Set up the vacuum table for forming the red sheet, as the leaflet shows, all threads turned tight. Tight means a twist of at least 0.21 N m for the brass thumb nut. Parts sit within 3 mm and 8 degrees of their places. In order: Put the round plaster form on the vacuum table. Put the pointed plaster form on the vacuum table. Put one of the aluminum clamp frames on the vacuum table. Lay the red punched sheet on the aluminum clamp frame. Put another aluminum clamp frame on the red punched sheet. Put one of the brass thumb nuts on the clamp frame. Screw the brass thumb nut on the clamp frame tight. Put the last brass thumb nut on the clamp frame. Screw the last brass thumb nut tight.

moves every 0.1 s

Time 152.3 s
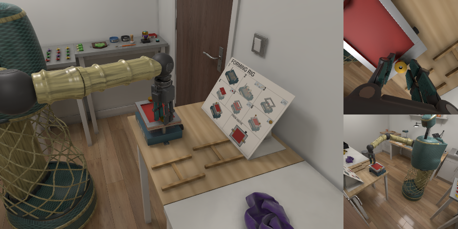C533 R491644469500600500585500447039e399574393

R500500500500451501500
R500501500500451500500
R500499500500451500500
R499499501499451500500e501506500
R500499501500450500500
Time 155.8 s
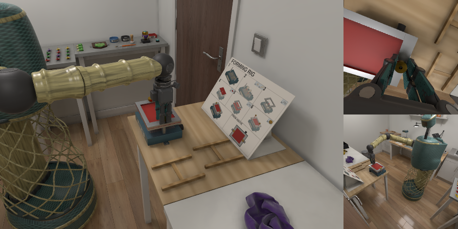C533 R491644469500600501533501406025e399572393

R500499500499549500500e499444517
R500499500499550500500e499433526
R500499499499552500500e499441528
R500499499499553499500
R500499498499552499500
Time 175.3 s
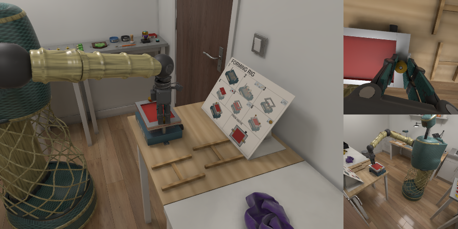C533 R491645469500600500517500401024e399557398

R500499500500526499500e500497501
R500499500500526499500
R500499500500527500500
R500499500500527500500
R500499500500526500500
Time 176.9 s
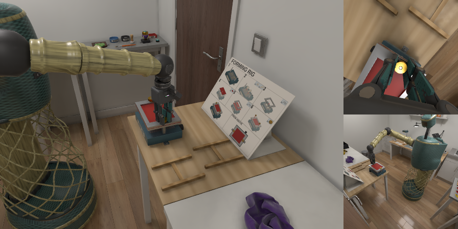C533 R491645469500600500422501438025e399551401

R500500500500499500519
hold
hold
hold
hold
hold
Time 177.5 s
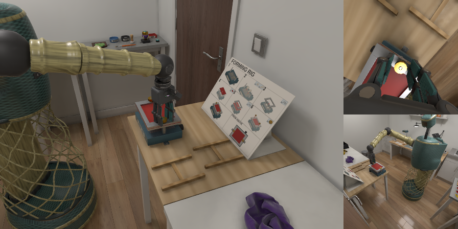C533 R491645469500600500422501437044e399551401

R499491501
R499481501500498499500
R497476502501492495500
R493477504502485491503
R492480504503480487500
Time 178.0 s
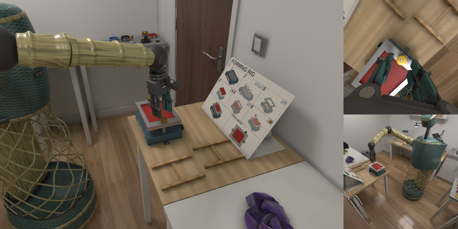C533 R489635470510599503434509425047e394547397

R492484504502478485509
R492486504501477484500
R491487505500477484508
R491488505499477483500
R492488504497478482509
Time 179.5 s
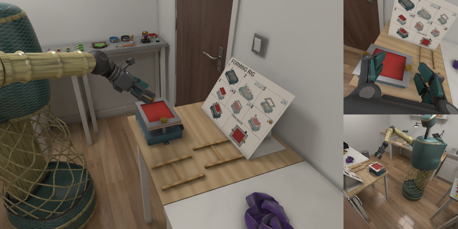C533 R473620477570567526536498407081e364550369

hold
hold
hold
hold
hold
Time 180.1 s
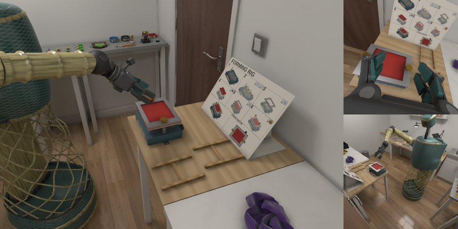C533 R473620477570567526536499407081e364550369

done
